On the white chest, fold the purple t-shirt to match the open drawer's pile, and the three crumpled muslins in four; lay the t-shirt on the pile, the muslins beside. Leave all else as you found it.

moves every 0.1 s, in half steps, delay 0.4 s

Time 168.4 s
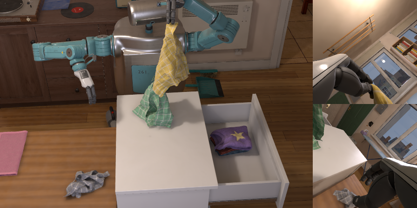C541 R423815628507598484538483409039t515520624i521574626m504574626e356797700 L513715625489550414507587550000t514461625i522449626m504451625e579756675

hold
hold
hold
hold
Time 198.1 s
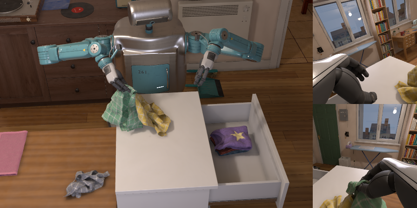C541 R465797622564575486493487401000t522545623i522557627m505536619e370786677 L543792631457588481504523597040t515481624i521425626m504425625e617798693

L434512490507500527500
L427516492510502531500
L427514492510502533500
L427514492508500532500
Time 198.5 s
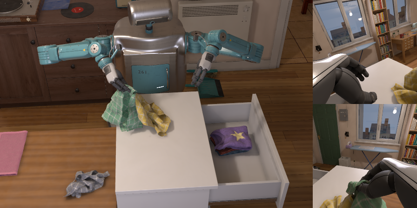C541 R465797622564575486493487401000t522545623i522557627m505536619e370786677 L540793630453586482503522597040t515481624i521425626m504425625e616799692

L427516492508500532500
L427516492508500532500
L427516492508500532500e471528467
L427516492508500532500
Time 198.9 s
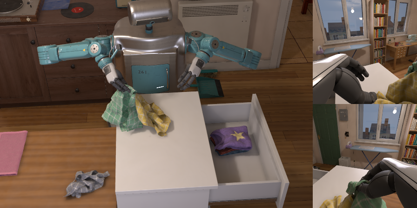C541 R465797622564576486493487401000t522545623i522557627m505536619e370786677 L523795629433573488499515599040t515481624i521425626m504425625e612803685

L427516492508500532500
L425516491510500533500
L427516492509500530500
L442514494506500525500
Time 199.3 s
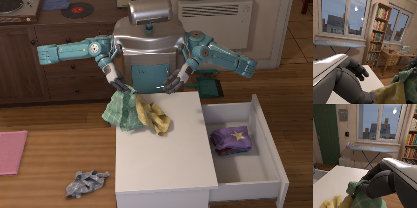C541 R465797622564576486493487401000t522545623i522557627m505536619e370786677 L506798627418557492497509600040t515481624i521425626m504425625e606808678

L458510497504500519500
L478504499
L492500499500500504500
hold
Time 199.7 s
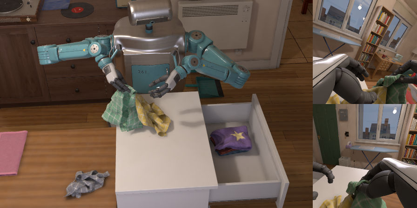C541 R465797622564576486493487401000t522545623i522557627m505536619e370786677 L491800625407538496496502600040t515481624i521425626m504425625e597818670

hold
hold
L494504499
L483506499
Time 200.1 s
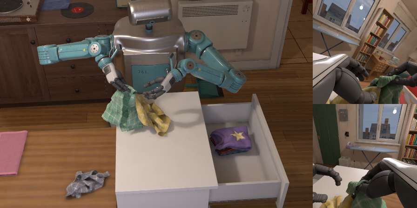C541 R465797622564575486493487401000t522545623i522557627m505536619e370786677 L486801625405531496496500600040t515481624i521425626m504425625e592823668

L473508497
L465508495e471502481
L462510496
L462510496
L469508497
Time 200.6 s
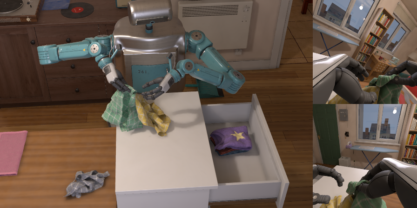C541 R465797622564575486493487401000t522545623i522557627m505536619e370786677 L484801625405531496496500600040t515481624i521425626m504425625e591823667

L477504498
L489502500
hold
hold
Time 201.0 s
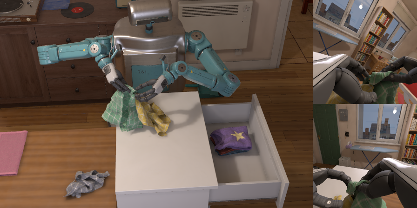C541 R465797622564575486493487401000t522545623i522557627m505536619e370786677 L476803624405531496496500600040t515481624i521425626m504425625e584825663

L500500500
hold
Lt500497500i500504500m500503500
Lt500496500i500506500m500505500
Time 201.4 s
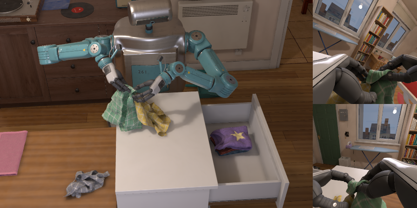C541 R465797622564575486493487401000t522545623i522557627m505536619e370786677 L474804624405531496496500600040t515481624i521425626m504425625e581826662

Lt500496500
Lt500496500i500506500m500505500
Li500506500m500505500
Lt500497500i500506500m500505500
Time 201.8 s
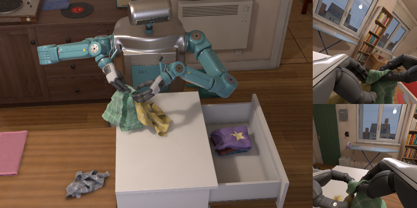C541 R465797622564575486493487401000t522545623i522557627m505536619e370786677 L474804624405531496496500600037t515479624i521427626m504427625e581826662

Lt500497500i500506500m500505500
Lt500497500i500506500m500505500
Lt500496500i500506500m500505500
Lt500496500i500506499m500505500
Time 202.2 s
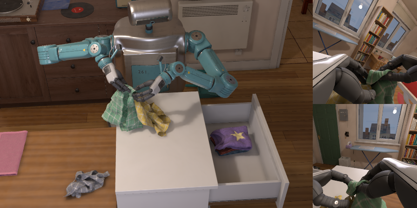C541 R465797622564575486493487401000t522545623i522557627m505536619e370786677 L474804624405531496496500600026t515475624i521435626m504433625e581826662

Lt500496500i500507499m500505500
Lt500496500i500506500m500505500
Lt500496500m500505500
Lt500496500i500505499m500505500
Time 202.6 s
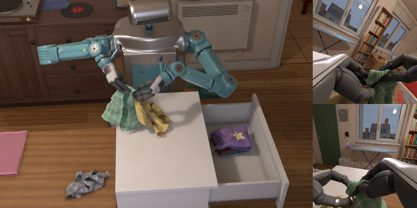C541 R465797622564575486493487401000t522545623i522557627m505536619e370786677 L474804624405531496496500600016t515472624i521442626m504439625e581826662

Lt500496500i500506498m500505500
Lt500495500i500505499m500506500
Lt500495500m500506499
Lt500494499m500505499
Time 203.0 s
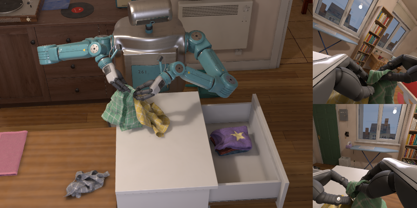C541 R465797622564575486493487401000t522545623i522557627m505536619e370786677 L474804624405531496496500600007t515468624i521447626m504444625e581826662

Lt500496499i499501499m501502499
Lt501482494i498511496m501506497
Lt503469487i497519491m501511494
Lt504461480i497524487m501514492
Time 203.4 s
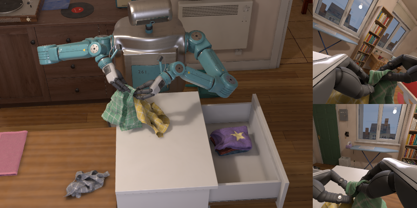C541 R465797622564575486493487401000t522545623i522557627m505536619e370786677 L474804624405531496496500600000t516466625i522450625m504450626e581826662

hold
hold
Lt504462481
hold
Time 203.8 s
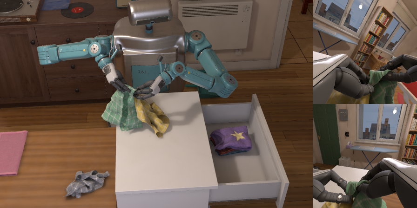C541 R465797622564575486493487401000t522545623i522557627m505536619e370786677 L474804624405531496496500600000t516465625i521451625m503453625e581826662

hold
hold
hold
hold
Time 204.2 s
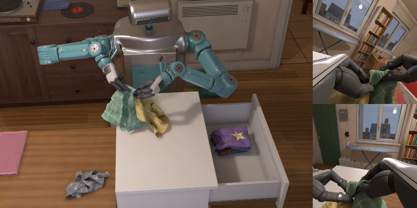C541 R465797622564575486493487401000t522545623i522557627m505536619e370786677 L474804624405531496496500600000t516464625i521451625m505453625e581826662

hold
hold
hold
hold
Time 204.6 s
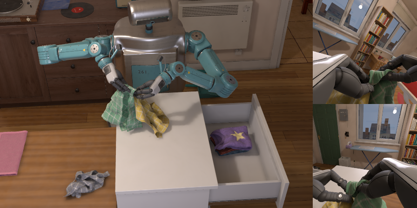C541 R465797622564575486493487401000t522545623i522557627m505536619e370786677 L474804624405531496496500600000t516464625i521451625m505453625e581826662

hold
hold
R496498498
R492494499
R490490498
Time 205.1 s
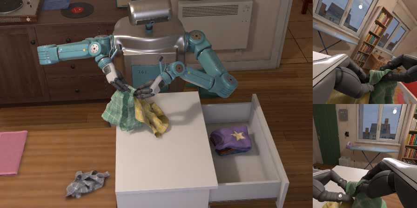C541 R465797622564575486493487401000t522545623i522557627m505536619e370786677 L474804624405531496496500600000t516464625i521451625m505454625e581826662

R487486499
R486484498
R486484498
R485484495
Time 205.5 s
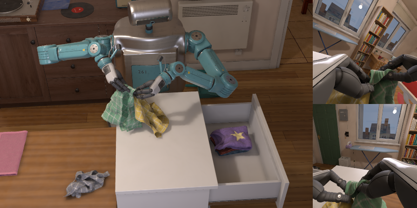C541 R465797622564575486493487401000t522545623i522557627m505536619e369786678 L474804624405531496496500600000t516464625i521451625m505454625e581826662

R483480495
R481478494
R480476496
R480476496
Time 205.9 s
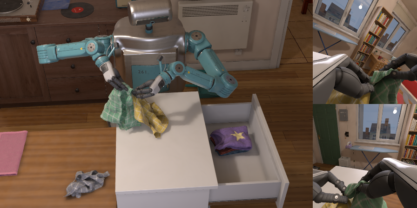C541 R462795622564576486494487401000t520545623i522557627m505536619e368786679 L474803624405531496496500600000t516464625i521450625m505454625e581825662

R478474495
R479476493
R481476494 Lt500465481
R484480493 Li496529485m500503498
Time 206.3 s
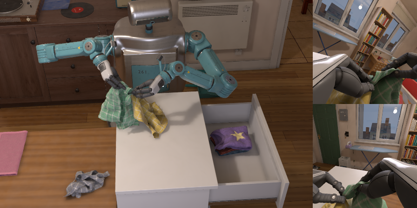C541 R460793622564576487494488401000t519545624i522556627m505536619e368786680 L474803624405530496496500600000t518462625i522449626m505454625e581825662

R485482493
Lt498467482m500501500
hold
hold
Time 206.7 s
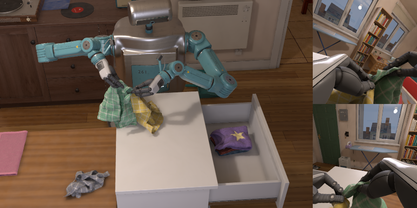C541 R458791622563576487494488401000t519544624i522556627m505536619e367786681 L473802624405530496496501600000t521460624i522447627m505463619e580825661

hold
hold
hold
hold
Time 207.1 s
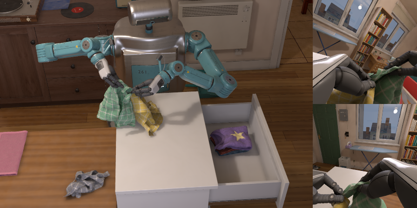C541 R458791621563576487494488401000t519544624i522556627m505536619e367786681 L473802624405530496496501600000t524459624i522447627m505463619e580825661

hold
hold
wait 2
R486484487
R486482478
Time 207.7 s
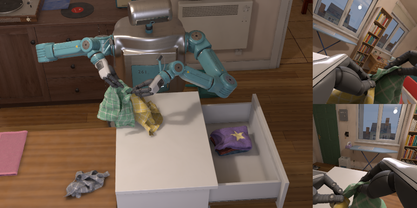C541 R458791621563576487494488401000t519544624i522556627m505536619e367786681 L473802624405530496496501600000t525458624i522447627m505464619e580825661

R484480471
R483478470
R479478478 Lt494470483
R478478490
R478478505
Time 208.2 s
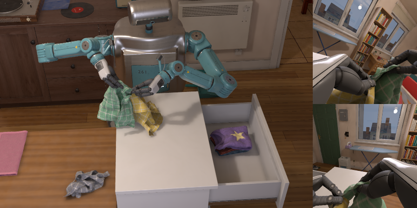C541 R458790620564576487495488401000t519544624i522556627m505536619e368786680 L473802624405530496496501600000t526457623i522446627m505464619e580825661

R479478517t501534481 Lt491472484
R480478526
R480480530
R480480526
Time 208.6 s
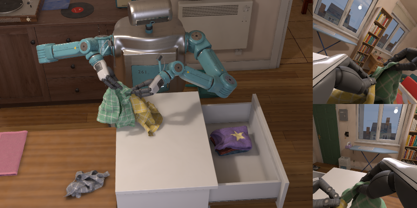C541 R457789617563576488495488401000t519543624i522554627m505536619e368786679 L473802624405530496496501600000t530455622i521446627m505464619e580825661

R481478518
R482478507
R480476496
R477474483
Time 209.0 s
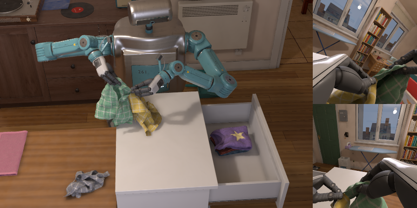C541 R455788623564576487494488401000t520543624i522554627m505536619e366786682 L473802624405530497497501600000t531454622i521447627m505464619e580825661

R479474478 Lt487478488
R490488478 Lt489483490i498516490
R494494480
Lt489484491i498514492m500498500
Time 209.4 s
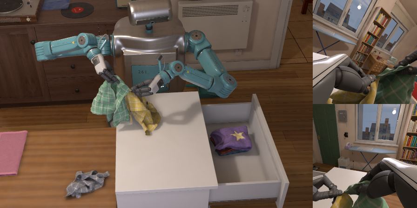C541 R453785624564576486493487401000t520543624i522554627m505536619e365786684 L473804624405531496496500600000t531446618i520458622m505464619e580825661

Lt489483490i499512492m500497500
Lm500497500
Lt489486493i498511492m500497501
Lt488493498i499505496m500496502
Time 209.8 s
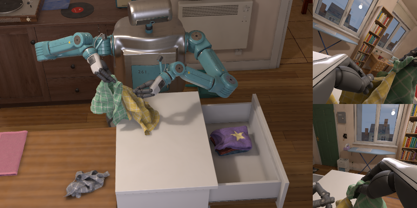C541 R450783620564575486493487401000t519543624i522554627m505536619e365786684 L474804624405531496496500600000t532446618i520460621m505464619e581826662

Lt487500502i499500498m500494503
Lt486506505i499494501m499493504
Lt485510506i498491503m499493504
Lt488512505
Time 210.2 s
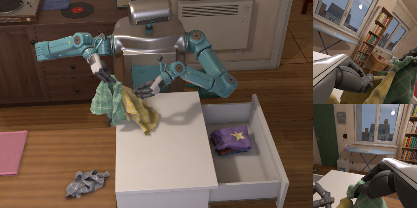C541 R450783620564575486493487401000t519543624i522554627m505536619e365786683 L474804624405531496496500600000t532445617i520460621m505461619e581826662

Li499494503
Lt489511503i498494502
Lt490511504i498494503
Lt491511504i498494503
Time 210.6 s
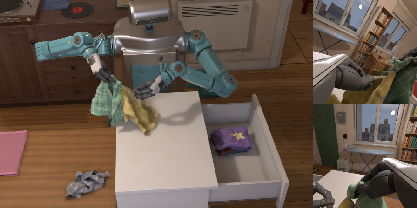C541 R450783620564575486493487401000t519543624i522554627m505536619e365786683 L474804624405531496496500600000t530447621i519456620m504452624e581826662

Li498494503
Lt492511503i497494503
hold
Lt493511503
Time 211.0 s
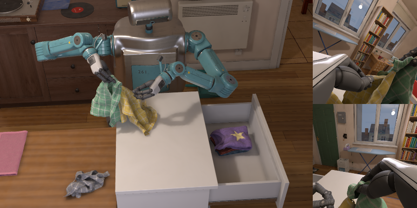C541 R450783620564575486493487401000t519543624i522554627m505536619e365786683 L474804624405531496496500600000t529448620i518456621m504451625e581826662

Li496494502
R500498500e498496504 L502500501t497512504i496493503
R500492500e500490504 L513500501t498518504i496486504m500492501
R501486498 L528500501t497529504i495476504m500483501
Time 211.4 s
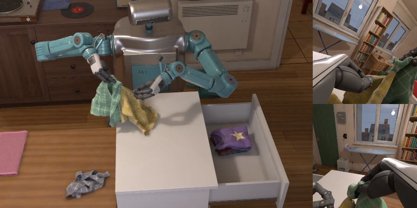C541 R450783620564575486493487401000t519543624i522554627m505536619e365786683 L474804624405531496496500600000t529449620i518456622m504451625e581826662

R503478497 L546500501t494530502i496470501m500473501
R505470498 L556500501t494522500i497476500m500481500e553490533
R509468500 L560502503t494511500i498484499m501489499e560488538
R512468499 L562502503t496504500m501495499
R512468497 L562504503t496501500
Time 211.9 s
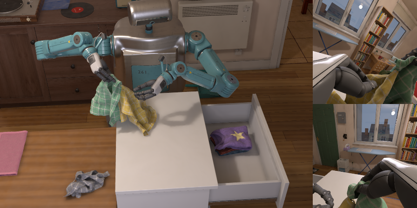C541 R450781620564575486493487401000t519543624i522554627m505536619e366784684 L477804624405531496496500600008t527466624i516443626m504443626e584826663

R513468495 L562502503t497499500i499497500
R514468498 L560502503
R515468496 L560504503t498499500i500498500
R517468497 L561506501
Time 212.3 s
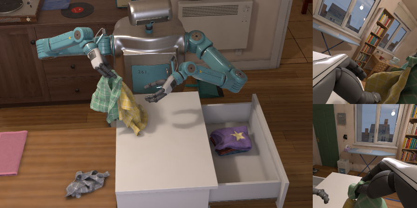C541 R452775619564575486493487401000t519543624i522554627m505536619e368781682 L489804624405531496496500600051t520487624i514421626m503421625e596824671

R519468496 L561508501m500501500
R522466495 L559510500
R527466494 L558510497
R531468494 L559514496m501501500
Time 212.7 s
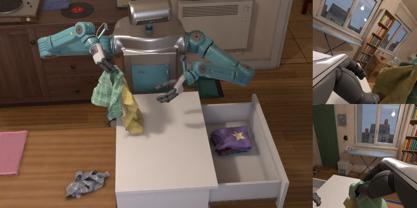C541 R455769618564576486493487401000t519543624i522554627m505536619e372777678 L500805625405531496496500600052t518487624i514419626m503420625e606822681

R534468493 L560516494t499500500
R536466492 L560518494
R538466493 L558518493
R541468492 L559522491
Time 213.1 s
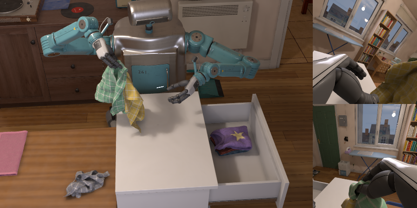C541 R460761617564576486493487401000t519543624i522554627m505536619e377772675 L515807625405531496496500600052t516486624i514419626m503419625e614819692

R543468491e542468490 L559522491t500499500
R548468491 L559524491
R547468493 L555524489
R538474493 L545522492
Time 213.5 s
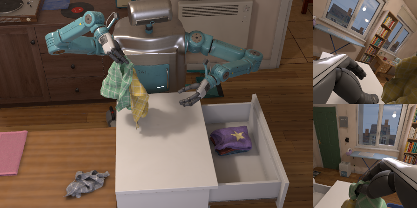C541 R467754616564576486493487401000t519543624i522554627m505536619e385767671 L527810624405531496496500600052t516486624i514419626m503419625e619816702

R529480493 L531516494
L517508497
R504496500
hold
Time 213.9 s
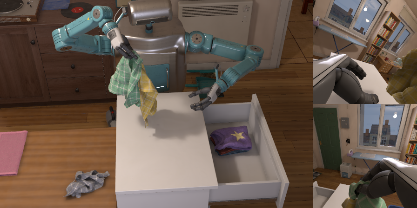C541 R477748614564576486493487401000t519543624i522554627m505536619e395760669 L539815622405531496496500600052t516486624i514419626m503419625e622814709

hold
hold
hold
hold
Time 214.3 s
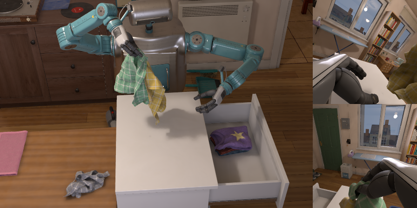C541 R481745613564576486493487401000t519543624i522554627m505536619e399758668 L544817621405531496496500600052t516486624i514419626m503419625e622815710

hold
hold
hold
hold
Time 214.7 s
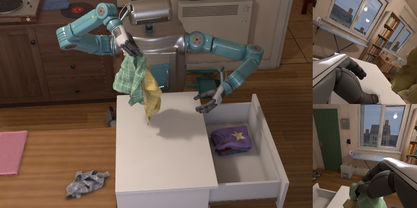C541 R481745613564575486493487401000t519543624i522554627m505536619e399758668 L544817621405531496496500600052t516486624i514419626m503419625e622815710

hold
hold
hold
hold
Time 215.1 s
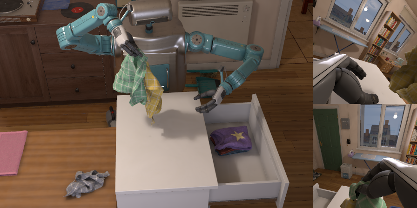C541 R481745613564575486493487401000t519543624i522554627m505536619e399758668 L544817621405531496496500600052t516486624i514419626m503419625e622815710

hold
hold
hold
hold
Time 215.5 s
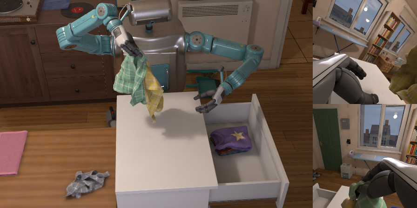C541 R481745613564575486493487401000t519543624i522554627m505536619e399758668 L544817621405531496496500600052t516486624i514419626m503419625e622815710

hold
hold
hold
hold
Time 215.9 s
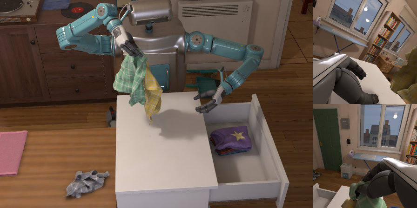C541 R481745613564575486493487401000t519543624i522554627m505536619e399758668 L544817621405531496496500600052t516486624i514419626m503419625e622815710

hold
hold
hold
hold
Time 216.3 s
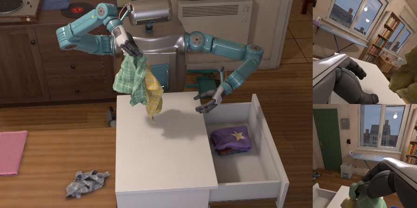C541 R481745613564575486493487401000t519543624i522554627m505536619e399758668 L544817621405531496496500600052t516486624i514419626m503419625e622815710

hold
R498500499500506500500 L499500502501498498500t499495500i500495500m501505500
R497500501500510500500 L499498502500496496500i500501500
R496500505500516500500 L498496504501494494500m501505500
R494500504500522500500 L498496505501494492500t500498500i499500500m501504500
R494500504500524500500 L496496505502494490500i499501500
